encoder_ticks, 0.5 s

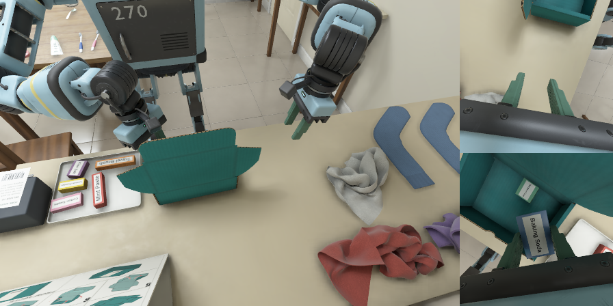R joints 75 23 -68 105 55 -90 25, 470 -39 125, 19 19 -96, 73 -69 0, 45. L joints 96 53 -77 91 91 -88 -54, 518 305 194, -2 -17 -99, -100 1 2, 40. Torso joints 468. Base. Camera 869 43 627, -57 16 -80, 24 97 2
2906,2311,1278,3237,2677,1023,2327,45,3138,2653,1174,3085,3084,1043,1439,40,468,0,0,2048

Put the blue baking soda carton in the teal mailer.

2906,2117,1258,3097,2546,952,2666,42,3136,2653,1174,3084,3084,1045,1438,40,469,0,0,2048
